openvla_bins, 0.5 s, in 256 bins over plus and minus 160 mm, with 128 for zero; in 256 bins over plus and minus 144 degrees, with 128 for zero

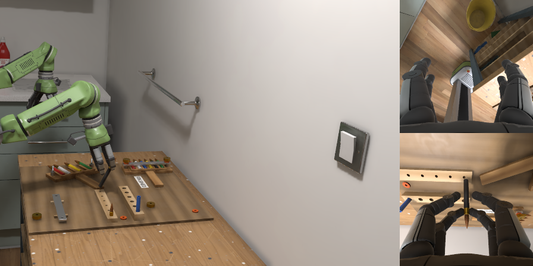R -305 111 1683, 19 91 37, -41 -27 87, 20, tips 18 -18 146, 18 18 147, -18 11 146, -18 -11 146. L -647 -82 2167, -9 96 27, 89 20 -40, 126, tips 18 74 147, 18 -74 147, -18 -74 147, -18 74 147. Base. Camera 701, 9 -96 -27

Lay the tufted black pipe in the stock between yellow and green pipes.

75 109 197 116 82 128 41 128 128 128 128 128 128 128 128 128 128 128 128 128 128 128 128 128 128 255 128 128 128 128 128 128 128 128 128 128 128 128 128 128 128
